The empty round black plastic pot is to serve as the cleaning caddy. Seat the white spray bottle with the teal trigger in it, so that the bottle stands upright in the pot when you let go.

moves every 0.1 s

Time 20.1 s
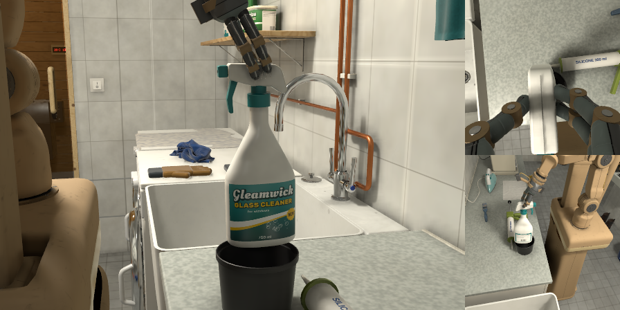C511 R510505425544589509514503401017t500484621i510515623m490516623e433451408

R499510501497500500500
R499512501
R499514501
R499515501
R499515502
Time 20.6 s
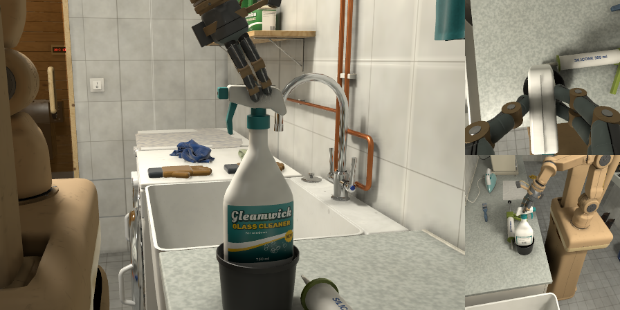C511 R510513425544589506513500401017t500484621i510515623m490516623e434452409

R499513501
R499510501
R499508501
R499508501
R499507501
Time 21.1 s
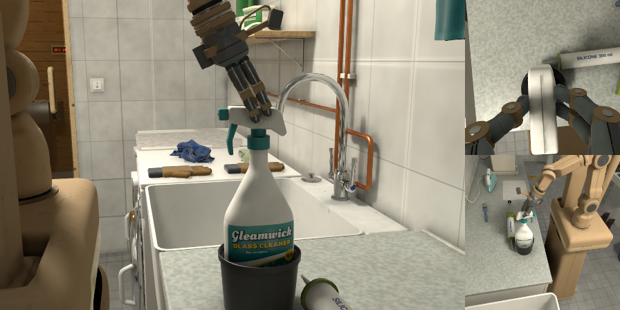C511 R510520425544589506513501401017t500484621i510515623m490516623e436452409

R499506502
R499506502
hold
hold
hold
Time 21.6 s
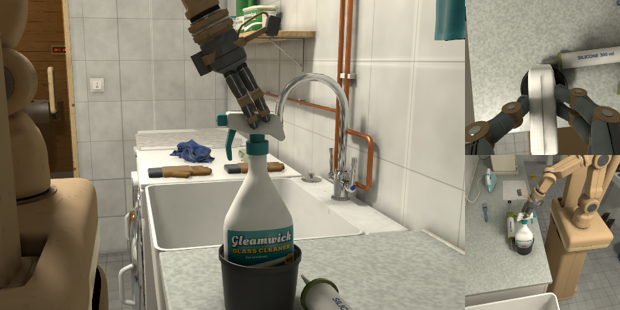C511 R509522425545589507513500401017t500484621i510516623m490516623e436452410

R501506501t500517493i500486495m500485495
Rt500499500i500499500m500499500
Ri500501500m500501500
R502505502t500499500i500502500m500502500
Rt500499500i500502500m500502500
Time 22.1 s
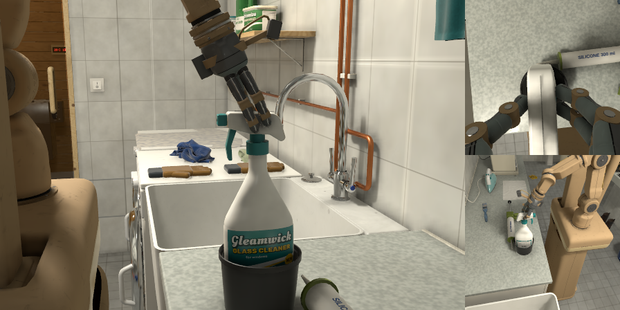C511 R510523425545589506514500401022t500481621i510518623m490518623e437452410

Rt500498500i500502500m500502500
Rt500490501i500510500m500510500
Rt500489501
Rt500493501i500508500m500508500
hold
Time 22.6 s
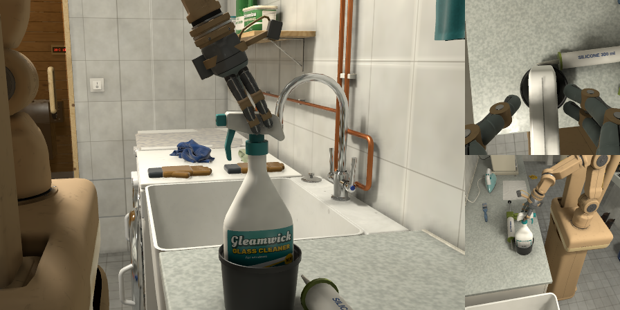C511 R510523425544589507514500401041t500472622i510527623m490527623e437452410

hold
hold
R498494501t500494500i500506500m500506500
R496484501t500489500i500511500m500511500
R491474500t500484500i500516500m500516500
R486466499t500481500i500518500m500518500
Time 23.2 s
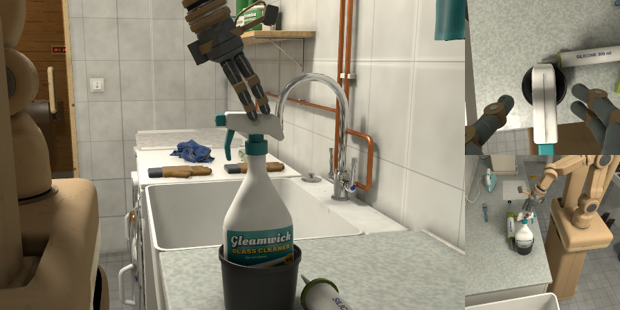C511 R508517425545589507514500401059t500463622i510536623m490536623e433451409

R481461498t500481500i500519500m500519500
R476459496t500483500i500519500m500517500
R475462496t500488500m500515499
R478468497i500509499
R486478499t500494500i500504500m500505500
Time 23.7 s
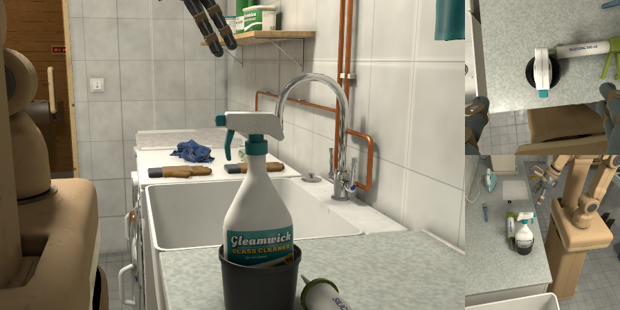C511 R495496422545589507514501401106t500440623i510560623m490561623e419452405

R495491501
hold
hold
R501500501
hold
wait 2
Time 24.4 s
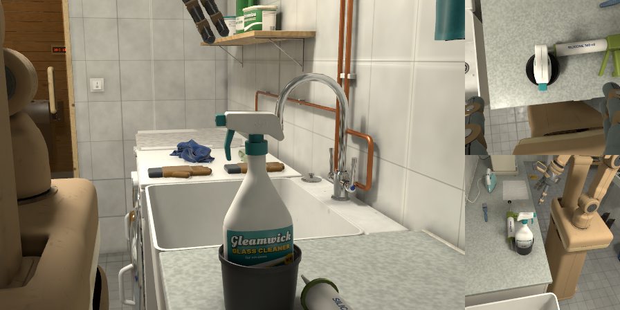C511 R494493422544589507514501401106t500436623i510563623m490563623e418452405

hold
R502501502
hold
hold
hold
hold
